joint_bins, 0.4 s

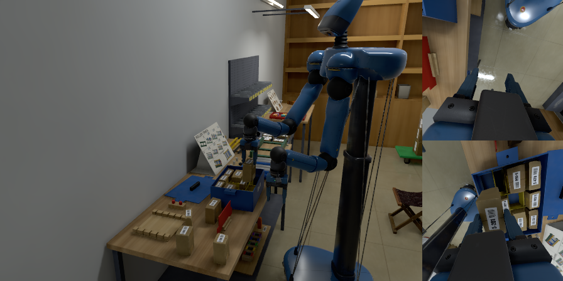R joints -43 39 74 0 -112 -29, 495 171 1095, 1 0 -100, 95 -31 1, 50. L joints 31 0 113 0 -113 -136, 375 395 993, 0 0 -100, -97 25 0, 62. Torso joints 824. Base. Camera 549 1733 1700, 9 -95 -30, -100 -9 -2

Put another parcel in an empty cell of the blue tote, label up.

120 148 81 129 152 125 128 128 128 128 128 128 128 168 128 128 128 128
